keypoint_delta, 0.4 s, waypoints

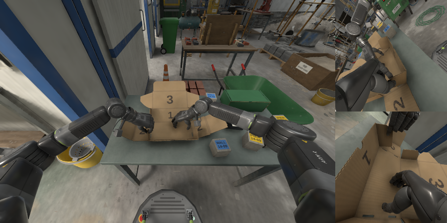R 89 580 409, 8 100 -1, -96 8 27, 63, tips 15 8 124, 21 86 126, 4 87 125, -12 86 121, -28 88 109. L -105 514 333, -1 99 11, -100 0 -6, 0, tips 16 -40 124, 17 -52 125, 6 -44 64, -10 -41 57, -22 -41 52. Base. Head 0 45. Camera 600, 0 73 68, 100 0 0

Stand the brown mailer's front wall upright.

R500514500513496493505504495t500499500i500507500m500498502r500500500l500500500 L498517566502500444502500444t503475488i505526486m500499499r500500500l500500499 B500500500 E500495
